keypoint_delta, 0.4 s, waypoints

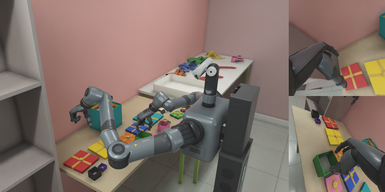R 0 837 1343, -2 100 0, -99 -2 -12, 32, tips 17 13 124, 26 79 125, 6 44 75, -13 40 67. L -340 705 1186, 0 100 0, 94 0 -34, 62, tips 14 14 121, 27 -85 126, 6 -44 75, -13 -40 67. Base. Camera 1698, 0 42 91, 100 -1 0

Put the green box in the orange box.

R499514494504499500495499499t500500499i500500500m500500500r500500500 L500500500504500499496500502t500500500i500500500m500500500r500500501 B500500500
